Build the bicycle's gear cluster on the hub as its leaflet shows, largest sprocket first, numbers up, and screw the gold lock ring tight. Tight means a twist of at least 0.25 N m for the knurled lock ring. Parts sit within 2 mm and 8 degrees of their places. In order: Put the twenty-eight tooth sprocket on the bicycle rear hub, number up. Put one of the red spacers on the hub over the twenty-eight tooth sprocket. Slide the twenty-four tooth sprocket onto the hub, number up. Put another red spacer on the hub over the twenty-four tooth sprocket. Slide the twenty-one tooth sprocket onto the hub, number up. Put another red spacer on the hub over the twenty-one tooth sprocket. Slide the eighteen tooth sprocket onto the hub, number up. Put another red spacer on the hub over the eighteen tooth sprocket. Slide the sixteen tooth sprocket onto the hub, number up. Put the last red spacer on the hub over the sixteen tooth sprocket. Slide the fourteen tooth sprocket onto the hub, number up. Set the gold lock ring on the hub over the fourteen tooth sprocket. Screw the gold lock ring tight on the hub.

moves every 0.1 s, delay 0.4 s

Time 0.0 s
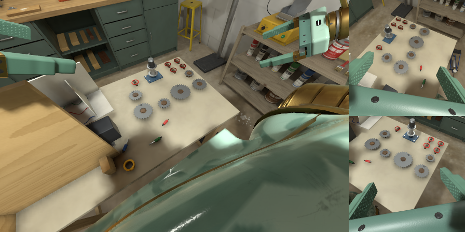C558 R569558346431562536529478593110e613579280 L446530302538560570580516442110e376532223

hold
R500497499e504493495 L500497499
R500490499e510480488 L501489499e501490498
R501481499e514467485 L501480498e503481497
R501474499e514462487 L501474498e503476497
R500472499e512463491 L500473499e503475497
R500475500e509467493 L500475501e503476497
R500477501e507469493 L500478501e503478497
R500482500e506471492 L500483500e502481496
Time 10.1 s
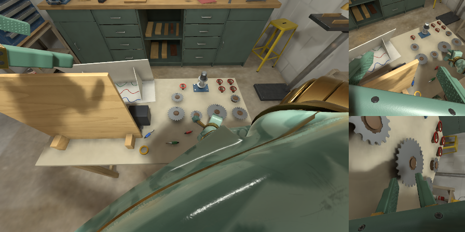C558 R553644333537557573526418551030e600588293 L444531306538560570580516442110e375531224

R504512509
R505508510
R506504512500500500500
R507501512
R506500510
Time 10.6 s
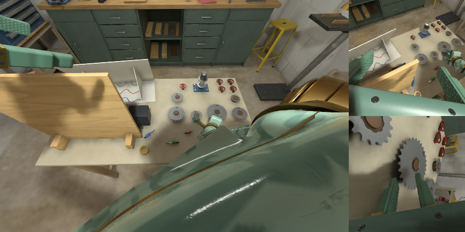C558 R554648335537557573526418551030e600588294 L444531305538560570580516442110e375531224

hold
hold
hold
R500499500500500500482
hold
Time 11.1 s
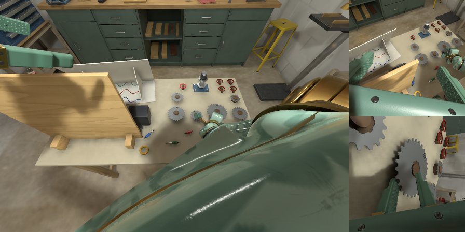C558 R557651341537557573526418551030e600585298 L444531305538560570580516442110e375531224

hold
R500500500
hold
R500500500
hold
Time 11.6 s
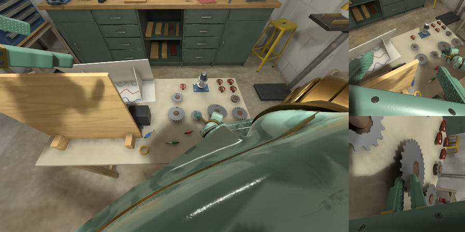C558 R557651341537557573526418551012e600585298 L444531306538560570580516442110e375531224

hold
R500500500500500500488
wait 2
R500502498
R500499499502500499500
R501493500506500497500
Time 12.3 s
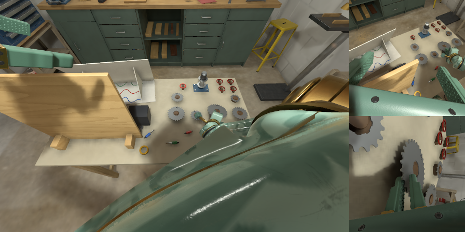C558 R557651341537557573526418551008e600585298 L444531306538560570580516442110e375531224

R501486501511500495500
R502478502514500493500
R502471503516500491500
R501464506517500491500
R498460513518500491500
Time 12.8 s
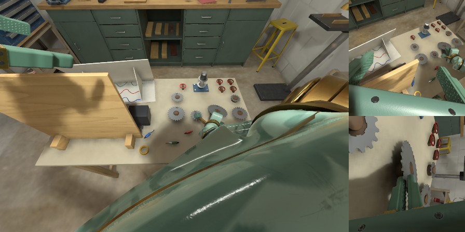C558 R557649342539552576523414546005e600586297 L444531306539560570580516442110e375531224

R494461523518500491500
R490467533516498492500
R485475541514495493500e487495529
R483482545510493496500e487490535
R482486547504492498500
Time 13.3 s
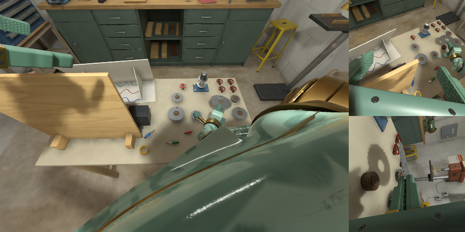C558 R557633345544521587509402519002e598590293 L444531306538560570580516442110e375531224

R483491545501491500500
R485495543500491500500
R486498538500490500500
R488500533499490500500
R490501527499492500500
